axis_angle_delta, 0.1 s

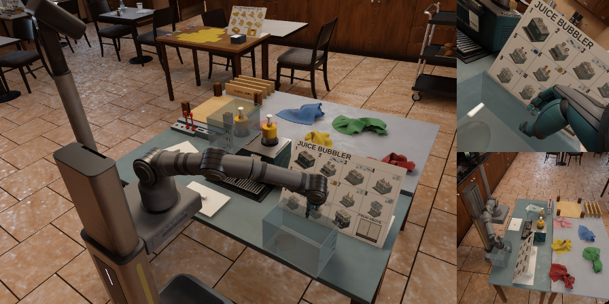R 340 -468 132, -15 18 -97, 99 -2 -16, 22, tips 13 22 104, 18 57 105, 4 57 105. Base. Camera -507 -818 1005, 64 53 -55, 60 -80 -7

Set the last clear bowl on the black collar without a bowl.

position: 0.0 0.0 -3.2; rotation: -0.90 -0.42 -0.12 0.1; gripper: 2.2; thumb: 0.0 0.0 0.0; index: 0.0 0.0 0.0; middle: 0.0 0.0 0.0
base: 0.0 0.0 0.0
